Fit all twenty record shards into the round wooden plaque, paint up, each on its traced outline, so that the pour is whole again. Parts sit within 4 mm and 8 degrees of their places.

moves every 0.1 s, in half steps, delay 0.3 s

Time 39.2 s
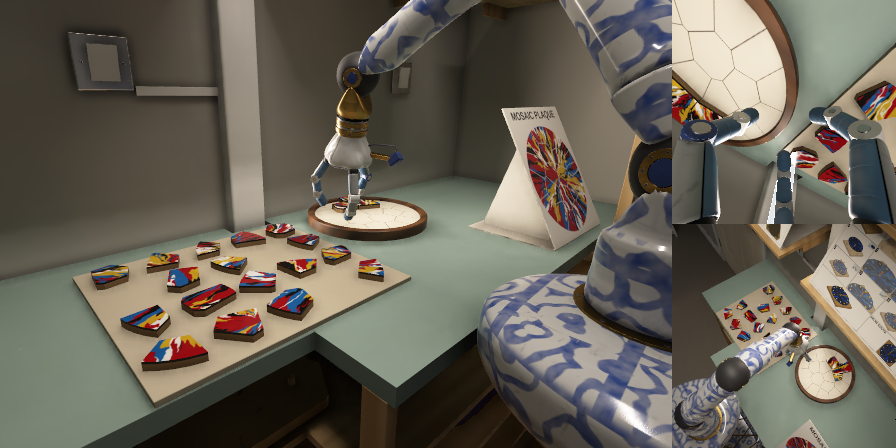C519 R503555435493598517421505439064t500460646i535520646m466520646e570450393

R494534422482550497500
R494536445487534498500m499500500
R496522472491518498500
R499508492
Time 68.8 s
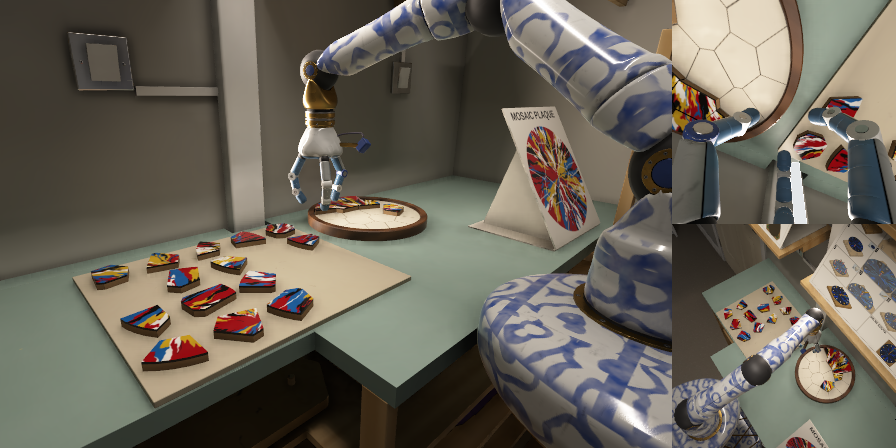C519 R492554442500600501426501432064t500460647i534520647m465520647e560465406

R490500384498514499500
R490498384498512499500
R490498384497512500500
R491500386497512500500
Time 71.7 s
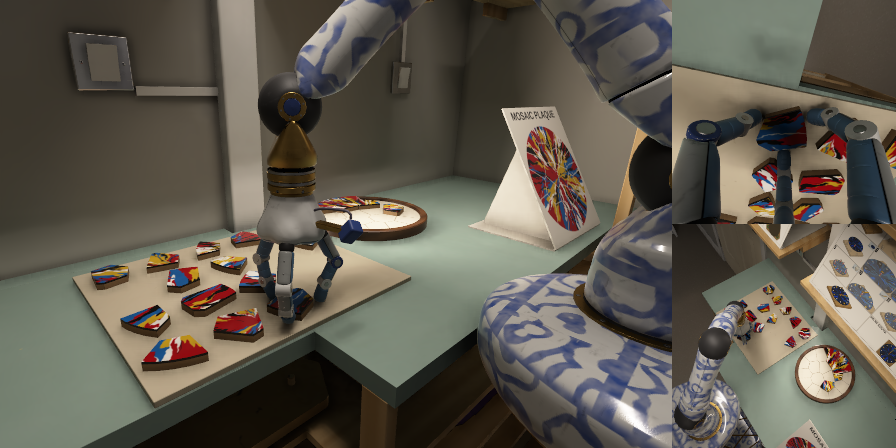C519 R487568367500600499410499457055t500465647i531518647m468518647e549452376

Rt500503499i497498499m503498499
Rt500506498i493496498m508495498
Rm509495497
Rt500507498i493496498
R500496500
R500484500m507495498
R500472503t500506498
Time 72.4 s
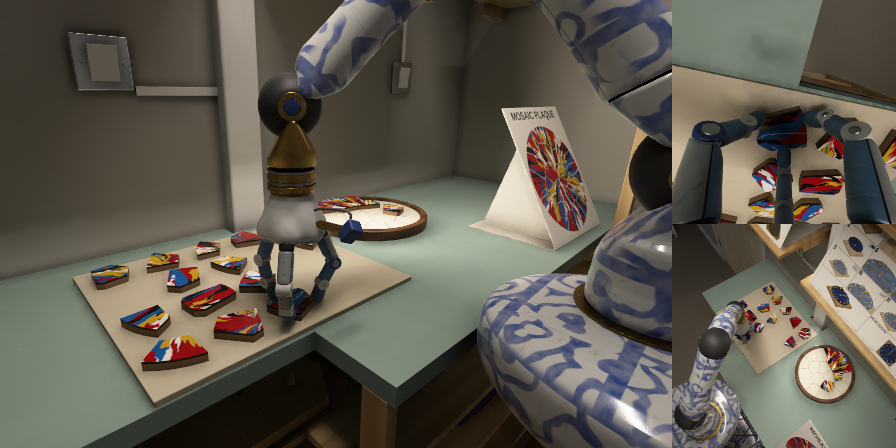C519 R487568367500600499410499457050t500468647i529517647m471517647e549452376

R503472510500506500500
R507478520501516498500
R516480542500532500500
R524480564500548500500
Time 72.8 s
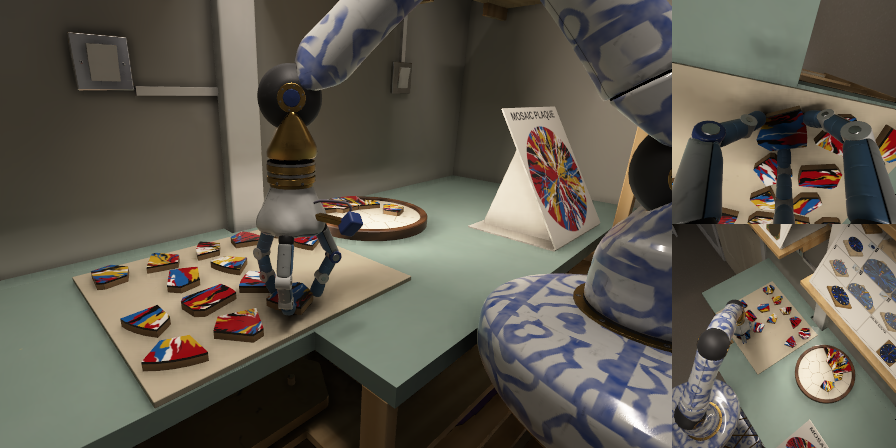C519 R487563367500600499409499458050t500468647i529517647m471517647e552450375

R531482581500562500500
R534488594500572500500
R537494601500576500500
R538498602501578498500e517502523
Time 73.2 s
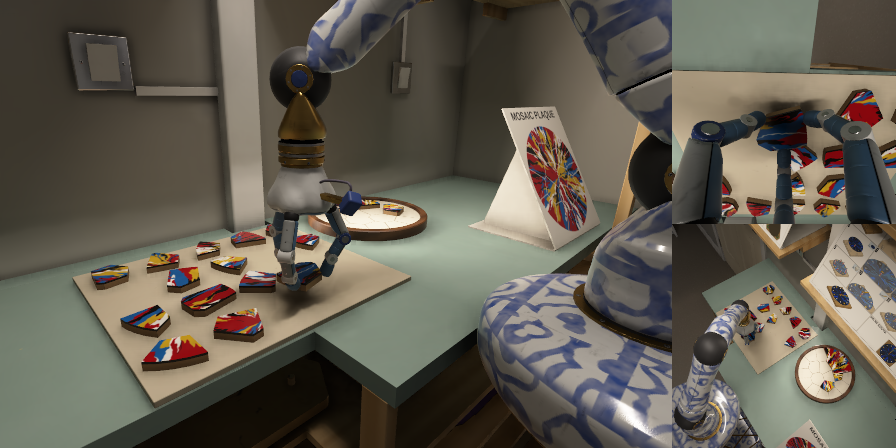C519 R491559379499600499401499486050t500468647i529517647m471517647e558446376

R537500601501578498500
R538500602500576500500
R537500601500576500500
R538500599501576498500
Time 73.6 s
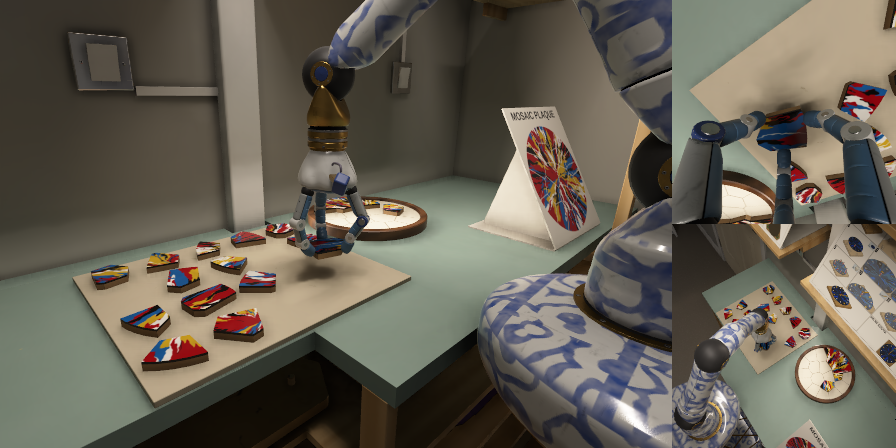C519 R499558401500600500410500544050t500468647i529517647m471517647e562446380

R537500601503576500500
R537500601503576500500i493495498
R537498601503576500500
R538500599500576500500
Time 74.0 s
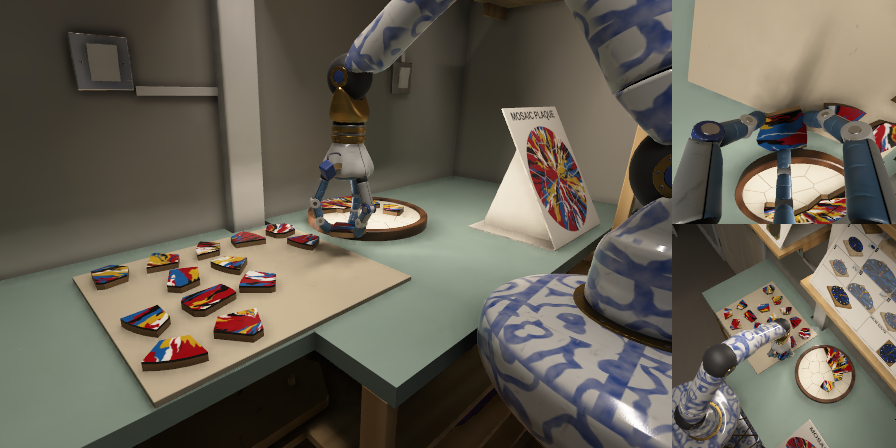C519 R507558423500600499450501586050t500468647i529517647m471517647e563449386

R536500598500576500500
R537500601503576500500
R537500601503576500500
R537500601503576500500
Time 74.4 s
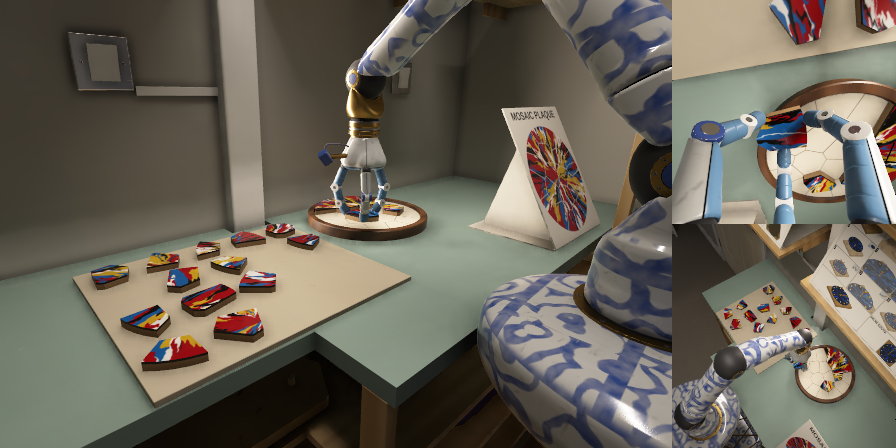C519 R516558446500600499507501600050t500468647i529517647m471517647e562455394

R537500601501576498500
R538502599500576500500
R536506595502572501500
R532508584503564500500
